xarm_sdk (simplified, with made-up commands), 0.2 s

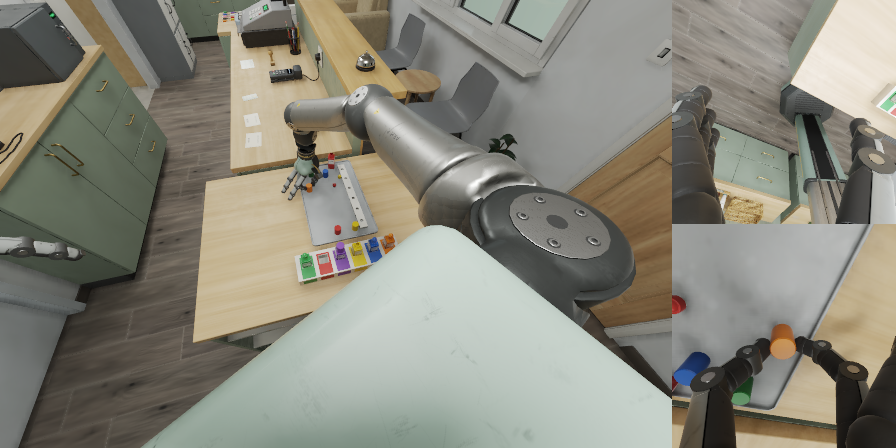R 669 -340 903, 0 6 -100, -2 100 6, 20, tips 0 -21 145, 23 101 131, 0 17 146, -23 100 131. L 491 269 1253, 0 0 -100, 0 -100 0, 126, tips 0 76 145, 23 -74 147, 0 -74 147, -23 -74 147. Base. Head -38 57. Camera 112 -43 1577, 43 -34 -84, -62 -79 0
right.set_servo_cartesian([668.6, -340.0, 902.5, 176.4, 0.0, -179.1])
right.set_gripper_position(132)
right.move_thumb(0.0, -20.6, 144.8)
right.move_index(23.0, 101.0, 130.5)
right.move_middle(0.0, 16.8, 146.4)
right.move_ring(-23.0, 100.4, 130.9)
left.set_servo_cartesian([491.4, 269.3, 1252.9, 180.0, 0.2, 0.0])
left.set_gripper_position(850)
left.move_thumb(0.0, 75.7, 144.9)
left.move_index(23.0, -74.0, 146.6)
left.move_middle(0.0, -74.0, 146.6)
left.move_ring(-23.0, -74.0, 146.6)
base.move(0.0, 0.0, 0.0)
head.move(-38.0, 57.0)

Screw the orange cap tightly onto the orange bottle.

right.set_servo_cartesian([649.2, -343.0, 916.9, 176.4, -0.1, -169.4])
right.set_gripper_position(25)
right.move_thumb(0.0, -3.5, 137.8)
right.move_index(23.0, 95.0, 135.5)
right.move_middle(0.0, -7.8, 134.7)
right.move_ring(-23.0, 94.5, 135.8)
left.set_servo_cartesian([491.4, 269.4, 1252.9, 180.0, 0.2, 0.0])
base.move(0.0, 0.1, 0.0)
